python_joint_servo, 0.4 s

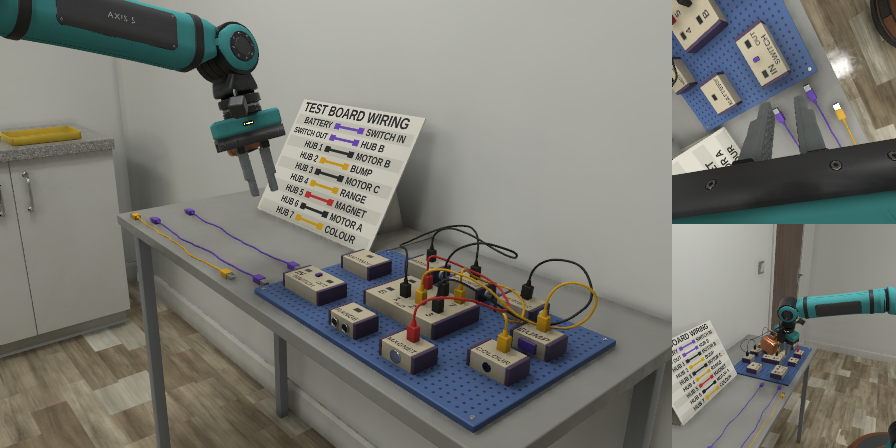R joints 23 -2 105 -17 73 -60, 575 -286 945, -4 -29 -96, -67 72 -19, 22. Camera -285 -760 1199, 88 35 -31, 37 -93 0
arm.servo_j([0.399, -0.042, 1.833, -0.302, 1.282, -1.047])
arm.gripper.move(0.022)

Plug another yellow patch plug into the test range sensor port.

arm.servo_j([0.204, 0.024, 1.928, -0.432, 1.345, -1.075])
